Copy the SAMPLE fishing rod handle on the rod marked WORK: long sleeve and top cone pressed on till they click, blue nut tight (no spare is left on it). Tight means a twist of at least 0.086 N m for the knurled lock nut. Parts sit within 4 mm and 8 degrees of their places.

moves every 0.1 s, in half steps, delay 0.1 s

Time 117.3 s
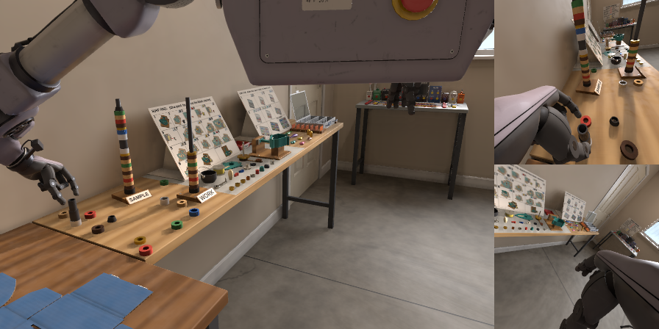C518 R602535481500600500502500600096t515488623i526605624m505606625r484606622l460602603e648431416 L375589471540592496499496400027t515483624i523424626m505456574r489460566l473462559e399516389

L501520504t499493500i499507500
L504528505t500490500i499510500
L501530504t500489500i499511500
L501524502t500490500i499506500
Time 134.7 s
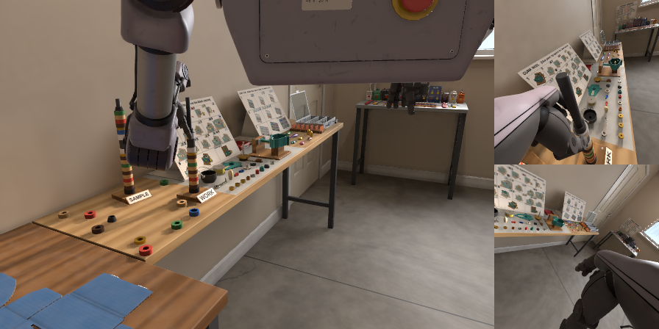C518 R602535481500600500502500600096t515488623i526605624m505606625r484606622l460602603e648431416 L453558521538593502516496401013t515473624i522435625m505455562r488458556l472460551e450543420

L477510494
L465522481t500501500i500499500
L460534463t500502500
L467544443t500505500i500494500m500501505r500501505l500501503
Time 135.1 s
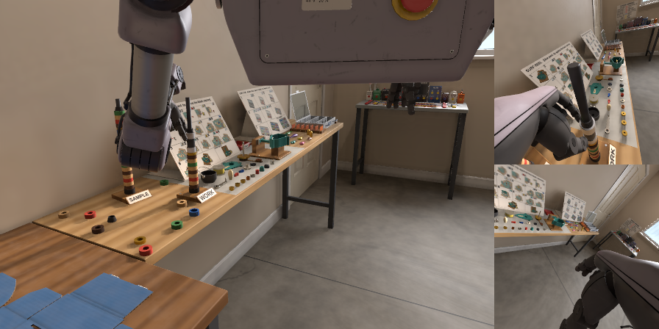C518 R602535481500600500502500600096t515488623i526605624m505606625r484606622l460602603e648431416 L447562518537593502516496401015t515474624i522434625m505455562r488458556l472460551e443543415

L481554424t500508500i501491500m500502507l501502505
L501560415t500511500i501488500m500501508r500501505l501502506
L520560417i501491500m500500506r500501505l500501505
L534558422m500500505r500501505
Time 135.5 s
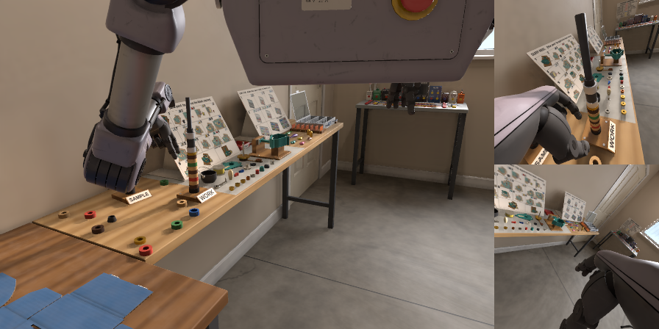C518 R602535481500600500502500600096t515488623i526605624m505606625r484606622l460602603e648431416 L444573502537593502517496401028t514483624i523424625m505457570r488459561l473462557e437548395

L543560425r500501504l500500502
L546562437
L543564448r500500501
L533562463
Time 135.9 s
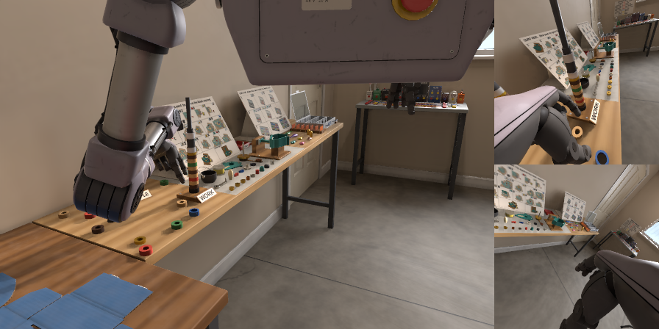C518 R602535481500600500502500600096t515488623i526605624m505606625r484606622l460602603e648431416 L453586487537593503517496401033t514487624i523420625m505457574r489460565l473462559e445553379

L523556477
L511544488
L505532496
L500522500
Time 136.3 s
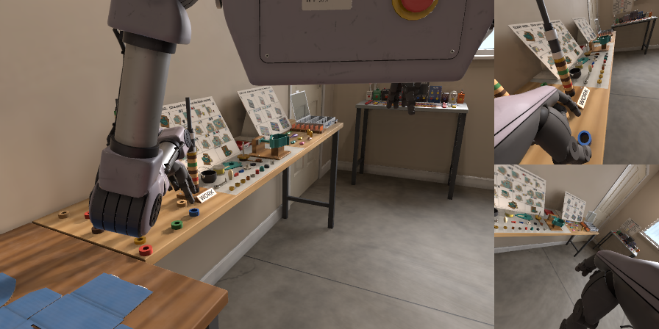C518 R602535481500600500502500600096t515488623i526605624m505606625r484606622l460602603e648431416 L457597482538593502516496401033t514487624i523420625m505457574r489460566l473462559e451555376

L500518500
L500512500
L500506500
hold
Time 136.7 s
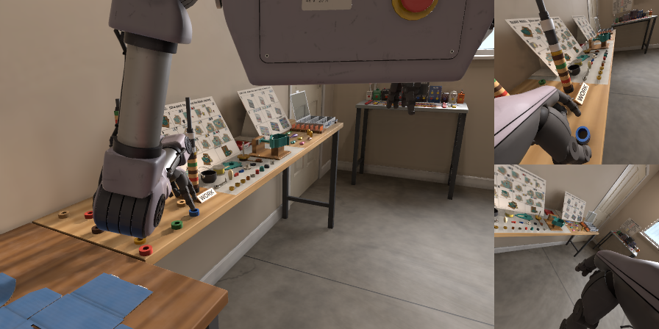C518 R602535481500600500502500600096t515488623i526605624m505606625r484606622l460602603e648431416 L457600482538593502516496401033t514487624i523420625m505457574r489460566l473462559e451555376

L500502500
hold
L500500500
L500500500t501498500i500502500
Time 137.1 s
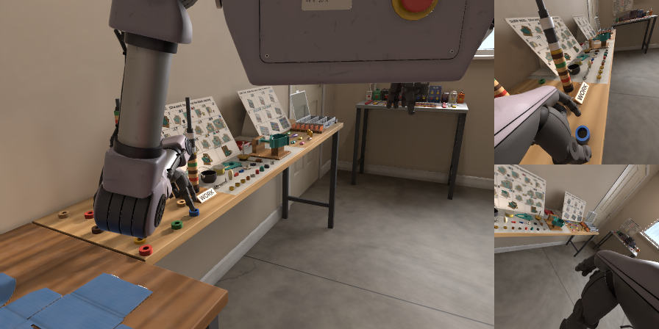C518 R602535481500600500502500600096t515488623i526605624m505606625r484606622l460602603e648431416 L457601482538593502516496401033t514487624i523420625m505457574r489460566l473462559e452555376

L499510502t501495500i500505500
L499520502t500491500i499508500
L499526502t500489500i499510500
L499530502t500490500i499510500
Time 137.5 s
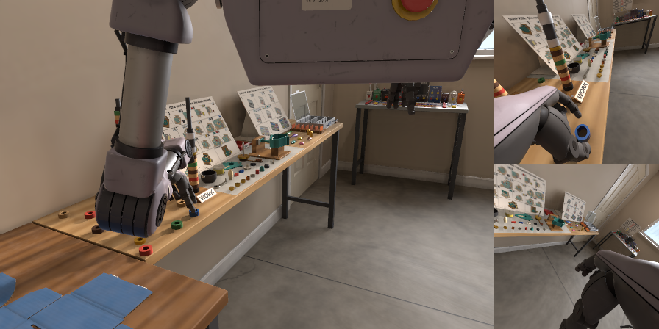C518 R602535481500600500502500600096t515488623i526605624m505606625r484606622l460602603e648431416 L457604483538593502516496401022t515479624i523428625m505457574r489460566l473462559e452555377

L499524502t501498500i500503500
L500516500t500502500
L499510498t500499500i500502500
Lt500493499i499507499m500500499r500500499l500500499
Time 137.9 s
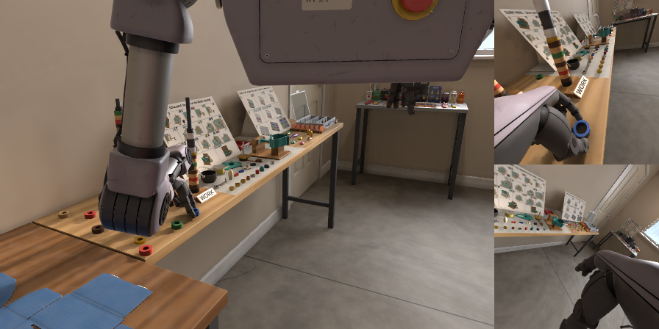C518 R602535481500600500502500600096t515488623i526605624m505606625r484606622l460602603e648431416 L457608483538593502516496401017t515477624i522432625m505457574r489460566l473462559e453556377

Lt500489498i499511498m500500497r500500497l500500497
Lt500488497i499510497
L500500500t500487497i499510497m500500497r500500497
L500492500m500500497r500500497l500500498
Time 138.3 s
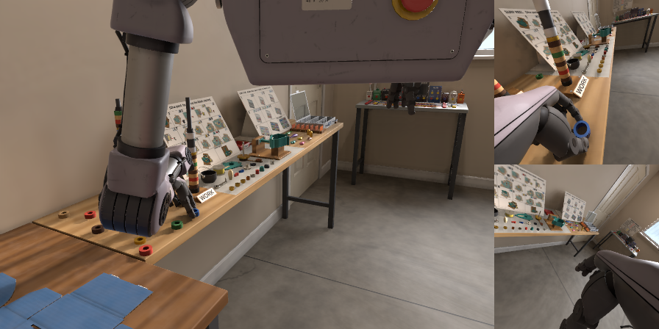C518 R602535481500600500502500600096t515488623i526605624m505606625r484606622l460602603e648431416 L457608483538593502516495401014t515475624i522435625m505457571r489460563l473462557e453556377

L500480500t501490498i499508498m500500497l500500498
L501460502t503494499i500505499m500500497r500500497l500500498
L501442504t503495499i500504499m500500497l500499498
L500418506m500499498r500499498
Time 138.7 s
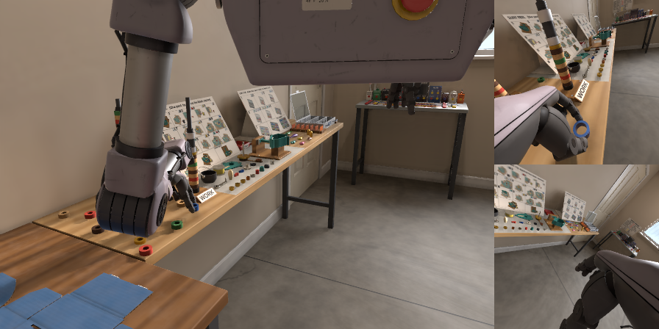C518 R602535481500600500502500600096t515488623i526605624m505606625r484606622l460602603e648431416 L457600483538593502517496401014t515475624i522435626m505457567r489460559l473462554e451555377

L498402509t501494499i500505498r500498499
L497394511t501493499i500507498l500499499
L498396515t501492499i500508498m500500499r500499499
L499392519t501491498i499509498m500500498l500499499
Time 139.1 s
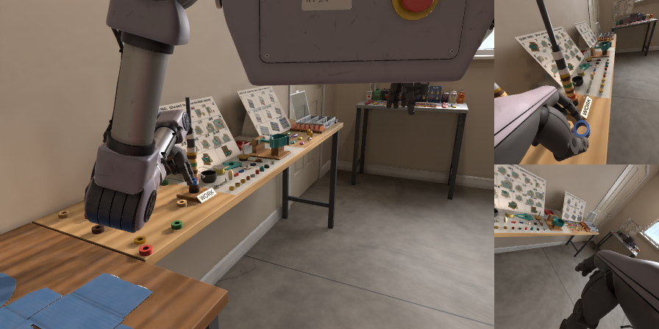C518 R602535481500600500502500600096t515488623i526605624m505606625r484606622l460602603e648431416 L457578485537593503517496401014t515475624i522435625m505456566r488458558l473461553e445553381

L497396520t501490498i499510498r500499498l500499498
L496396522t501488497i499511497m500499498
L497394526
L496394530t502489498
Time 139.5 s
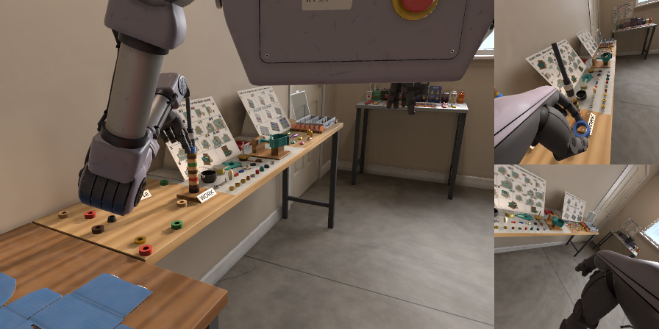C518 R602535481500600500502500600096t515488623i526605624m505606625r484606622l460602603e648431416 L456556490537593503517496401014t514474624i522435626m505455563r488457556l472460551e439550393

L497398532m500500499
L496398537t503491498i499509497
L496406543t503492498i499507498
L494416552t502496499i499504499m500500501l500500501
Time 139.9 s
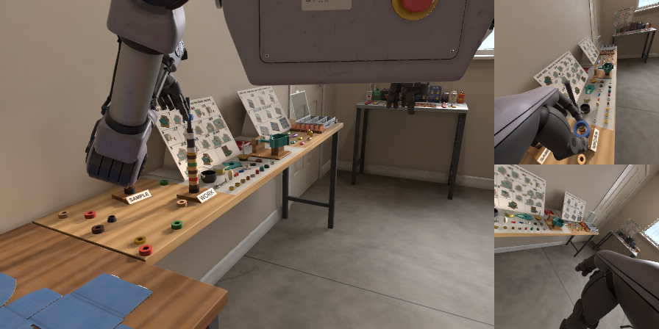C518 R602535481500600500502500600096t515488623i526605624m505606625r484606622l460602603e648431416 L455534498538593502517496401014t515474624i522435625m505455563r488457556l472460551e438543411

L492432560m500501503r500501502l500501502
L493458569t501495499
L491482571t501494499i499506498m500501503r500501502l500501502
L493498562
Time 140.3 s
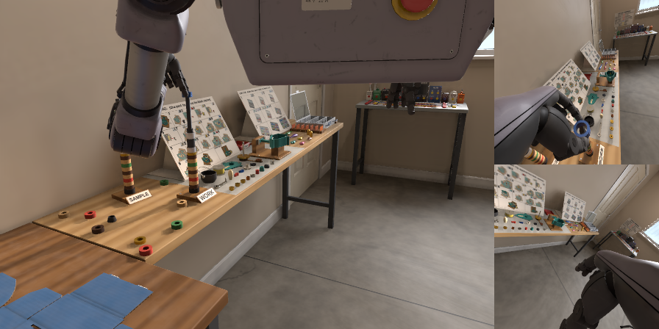C518 R602535481500600500502500600096t515488623i526605624m505606625r484606622l460602603e648431416 L454524512538593502516495401014t516475624i522434626m505456566r488458558l473461553e444535428

L493506550t501493499i499507498
L495508535t501491498i499508498m500499499r500500499l500499499
L498506521t501490498m500499498l500499498
Lt501491498m500500497r500499498
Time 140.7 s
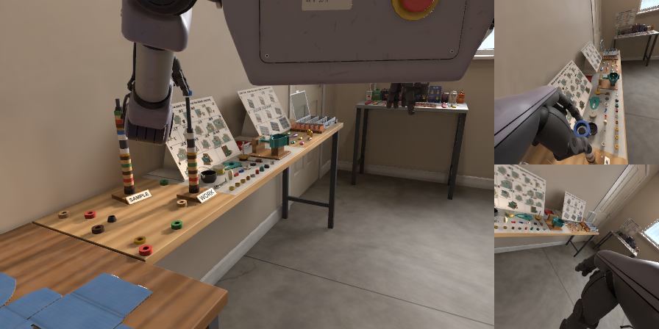C518 R602535481500600500502500600096t515488623i526605624m505606625r484606622l460602603e648431416 L453525520538593502516495401014t515474624i522435625m505455566r488458558l472460553e447532433

Lt501495499i499505499m500500499r500500499
L500500500m500500501r500500501l500500501
Lt502495499m500500502l500501501
Lr500500502
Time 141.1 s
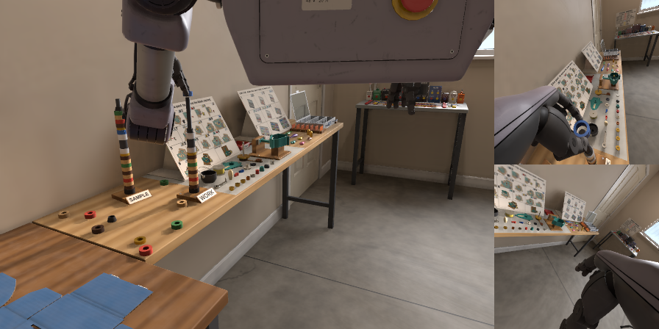C518 R602535481500600500502500600096t515488623i526605624m505606625r484606622l460602603e648431416 L453526521538593502516496401015t515475624i522434626m505456565r488458558l472460553e447532433

L498502501
L498506501
L498510501
L500516500
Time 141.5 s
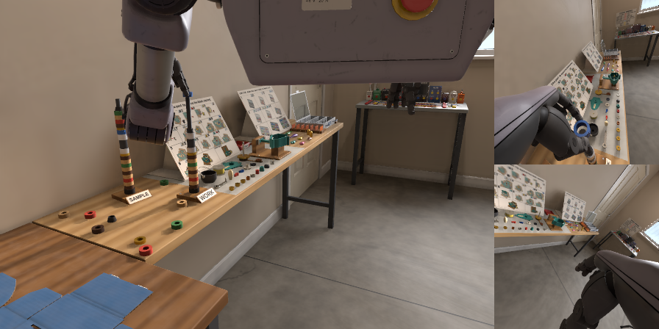C518 R602535481500600500502500600096t515488623i526605624m505606625r484606622l460602603e648431416 L452527521538593502516496401015t516475624i522434626m505456566r488458559l473461553e447532433

L500528500
L500544500
L500566500
L500582500
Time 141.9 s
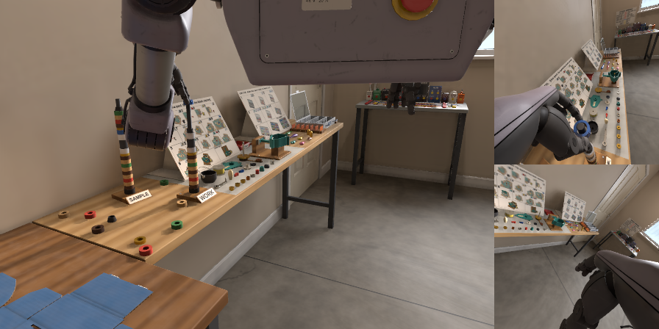C518 R602535481500600500502500600096t515488623i526605624m505606625r484606622l460602603e648431416 L452536521538593502516496401015t516475624i522434626m505456566r488458559l473461553e448536429

L500578500
L500562500t500495499m500500501l500500501
L500542500
L500526500
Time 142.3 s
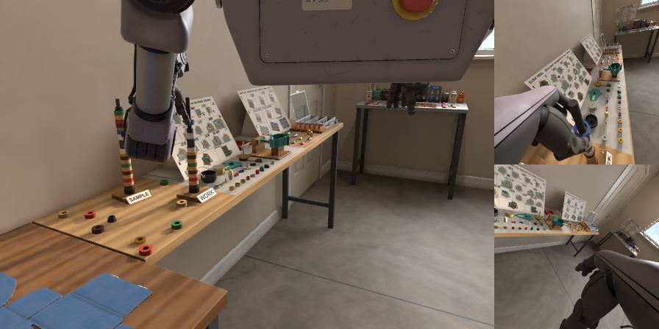C518 R602535481500600500502500600096t515488623i526605624m505606625r484606622l460602603e648431416 L452550521538593502516496401015t516475624i522434626m505456567r488458559l473461554e449540423

L500516500
L500510500500502500500
L500508500500512500500
L501506502500522500500t501493499i499507498m500500499
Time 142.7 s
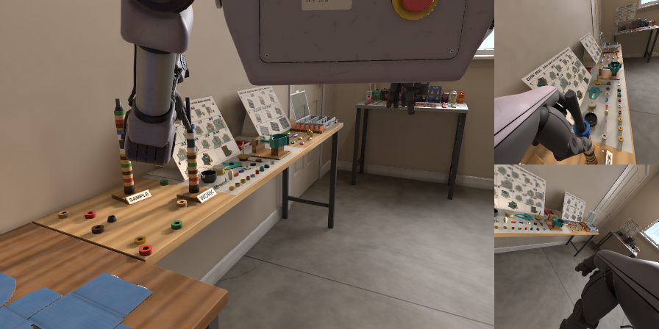C518 R602535481500600500502500600096t515488623i526605624m505606625r484606622l460602603e648431416 L452552521538593501513496401015t515475624i522435626m505456567r488458559l473461554e448541423

L501500504500528500500t501494499i499506498r500500499l500500499
L501498504500530500500i499505499
L501500504500528500500r500501500
L501500504500528500500m500500501l500500501
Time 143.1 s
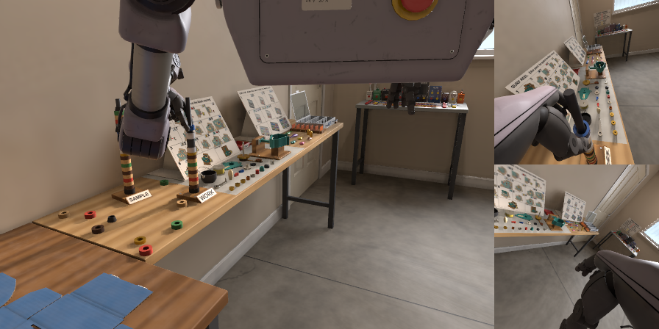C518 R602535481500600500502500600096t515488623i526605624m505606625r484606622l460602603e648431416 L453553521537593493492496400015t515475624i522435625m505456566r488458558l473461553e445537426

L501500504500530500500
L501500504500528500500
L501500502500516500500
hold
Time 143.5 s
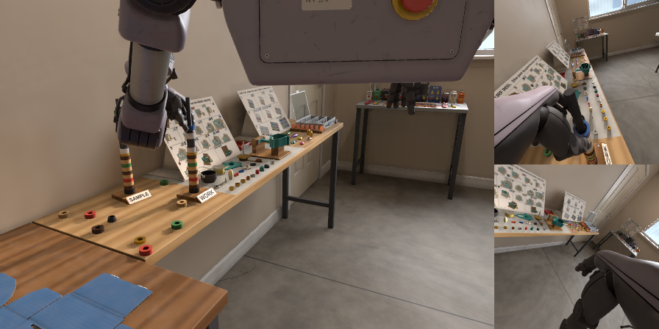C518 R602535481500600500502500600096t515488623i526605624m505606625r484606622l460602603e648431416 L453553521535593486474496404015t515476625i522435625m505456567r488459559l473461554e444533430

Lr500500501
L500500500500500500500
Lt501495499i500503499
Lt500498500i500501500r500500499
L497500503t500501500i500499500r500500499
L487500506
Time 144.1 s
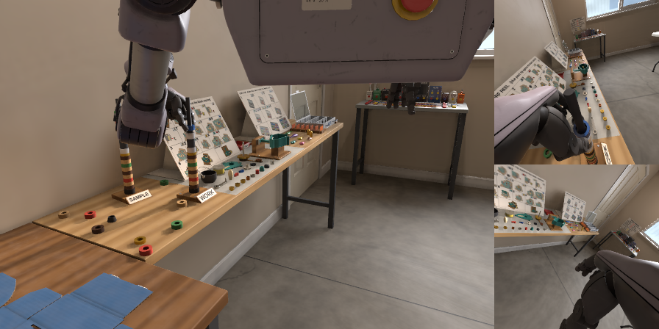C518 R602535481500600500502500600096t515488623i526605624m505606625r484606622l460602603e648431416 L452553522535593486473496404016t515476625i522435626m505456567r488459559l473461554e444533430

L474500505t500501500i500499500
L454498486t500501500i500499500
L445500462t500504500i501494500m500501503r500501503l500501502
L473502458500498500500t500507500i501491500m500501505r500501505l500501504
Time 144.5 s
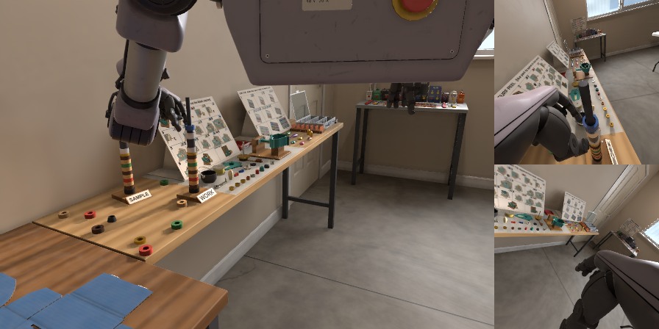C518 R602535481500600500502500600096t515488623i526605624m505606625r484606622l460602603e648431416 L444552519535593486473496404019t515478625i522433626m505456568r488459559l473461554e436532427

L512500470500496500500t500509500i501489500m500500505r500501506l500501504
L527500492500494500500t500506500m500500504l500500503
L521500509500494500500r500500503l500500502
L529500513499496498500i501494501m500500502
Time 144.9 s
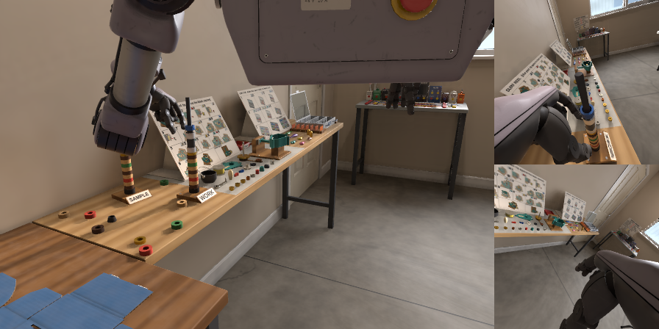C518 R601535481500600500502500600096t515488623i526605624m505606625r484606622l460602603e648431416 L445552516534593488478496403029t515486625i523427625m505457573r489460565l473462559e436535423

L534502511499496496500i501493501
L538502502499496496500i501496500
L529502498499496498500
L510502514500496500500i500502500
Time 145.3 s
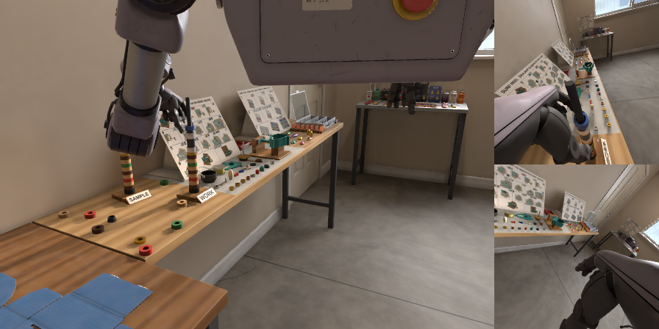C518 R602535481500600500502500600096t515488623i526605624m505606625r484606622l460602603e648431416 L452553517536593489482496402034t515486625i524417626m505456574r489460566l473462559e441537424

L491502527500496500500i500503500
L462500505500496500500i500503500
L441500469500494500500
L469500459500494500500
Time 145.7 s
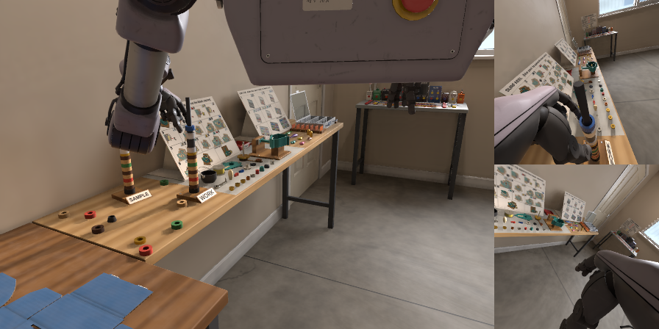C518 R602535481500600500502500600096t515488623i526605624m505606625r484606622l460602603e648431416 L445553517536593490485495401032t515486625i523421626m505456574r489460566l473462559e437535423

L511500474500494500500
L529500498500494500500
L522502510500494500500
L524502512499496498500
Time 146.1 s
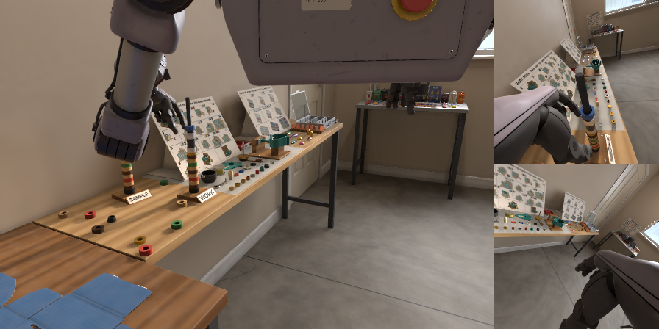C518 R602535481500600500502500600096t515488623i526605624m505606625r484606622l460602603e648431416 L447553515536593493491496401033t515486625i523420626m505456574r489460566l473462559e438538420

L527502509499496498500i500502500
L528502504500496500500
L525502501500496500500i500505500
L511502516500496500500i500506500
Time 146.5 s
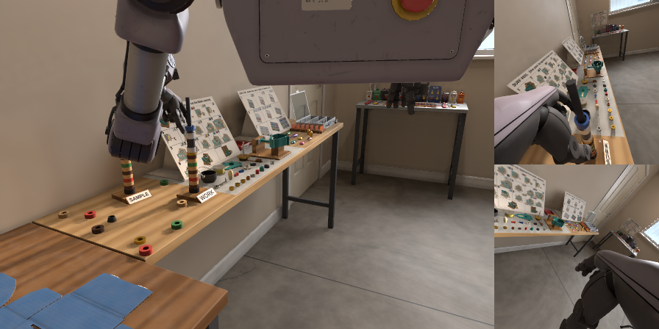C518 R602535481500600500502500600096t515488623i526605624m505606625r484606622l460602603e648431416 L452553517537593494495496400034t515486625i524418626m505456574r489460566l473462559e443539421

L490502524500496500500i500507500
L462500498500494500500i500504500
L445500462500494500500i500499500
L473502456500494500500
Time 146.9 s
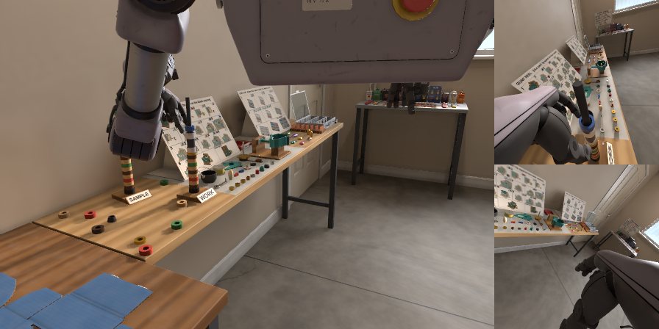C518 R602535481500600500502500600096t515488623i526605624m505606625r484606622l460602603e648431416 L445553516537593495499496400031t515486625i523424626m505456574r489460566l473462559e437538419

L514502477500494500500
L530500502500494500500
L520500513500494500500i500499500
L525500516499496498500
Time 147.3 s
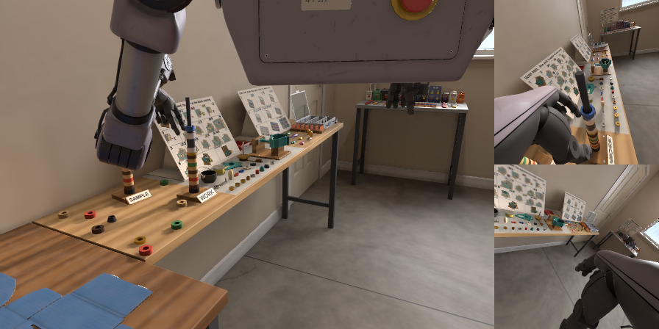C518 R602535481500600500502500600096t515488623i526605624m505606625r484606622l460602603e648431416 L447553514536593497504496400032t515486625i523421626m505456574r489460566l473462559e440541417

L527500513499496498500
L527502509501496498500
L524502505502496499500i500505500
L509502516500496500500i500506500
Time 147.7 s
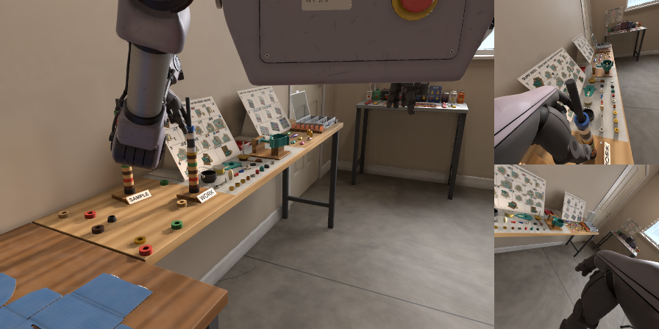C518 R602535481500600500502500600096t515488623i526605624m505606625r484606622l460602603e648431416 L452553517537593499508496400034t515486625i524418626m505456574r489460566l473462559e446542419

L488502524500496500500i500506499
L460500493500494500500
L451500454500494500500i500499500
L480502452500494500500
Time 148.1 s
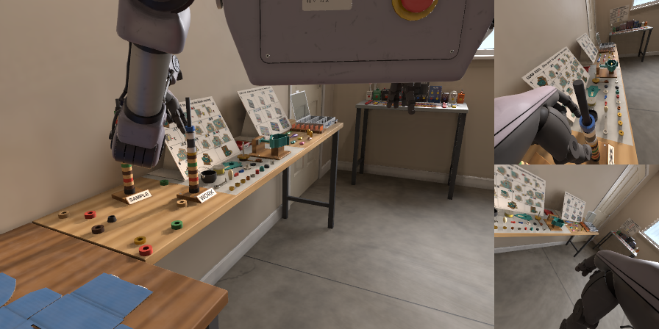C518 R602535481500600500502500600096t515488623i526605624m505606625r484606622l460602603e648431416 L446553515537593501512496401031t515486625i523423625m505456574r489460566l473462559e440541416

L517500479500494500500
L529500506500496500500
L517500516500496500500
L521500517499496498500
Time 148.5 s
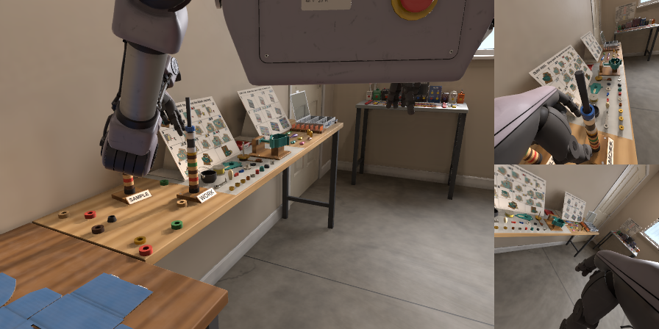C518 R602535481500600500502500600096t515488623i526605624m505606625r484606622l460602603e648431416 L448553513537593503516496401032t515486625i523421626m505456574r489460566l473462559e443543415

L525502516499496498500
L529502513499496498500
L526502509500496500500i500505500
L505502517500496500500i500506500
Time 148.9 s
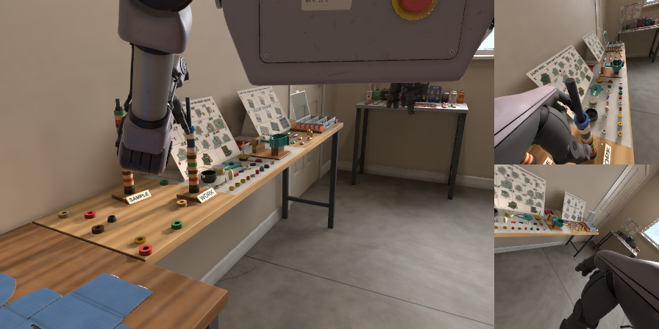C518 R602535481500600500502500600096t515488623i526605624m505606625r484606622l460602603e648431416 L453553516537593504520496402034t515486625i524418626m505456574r489460566l473462559e449544418

L483502521500494500500i500506500
L461500488500494500500
L459500449500494500500i500500499
L488502449500494500500i500499500
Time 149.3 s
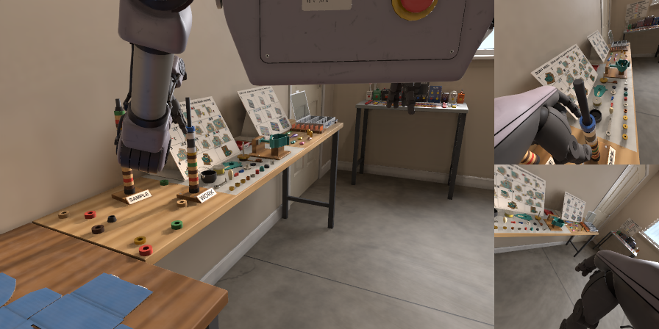C518 R602535481500600500502500600096t515488623i526605624m505606625r484606622l460602603e648431416 L447554514537593505525496403031t515486625i523423626m505456574r489460566l473462559e443544414

L521500479500494500500i500498500
L529500508500496500500
L516500518500496500500
L519500522499496498500
